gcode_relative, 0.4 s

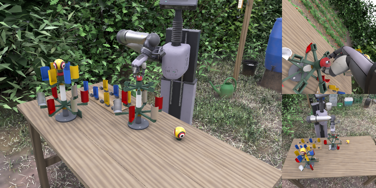R 537 -42 279, 0 2 -100, 87 -49 -1, 16, tips 10 19 104, 12 58 105, 6 38 52, -8 36 47. Base. Camera 1550 430 686, -83 -38 -41, -42 91 2

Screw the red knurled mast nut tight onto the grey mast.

G91 G1 X-13.8 Y4.4 Z-0.1 A-0.5 B0.2 C-10.8 S23.1
M100 (thumb) -0.9 -9.6 0.9
M100 (index) -0.9 10.2 1.1
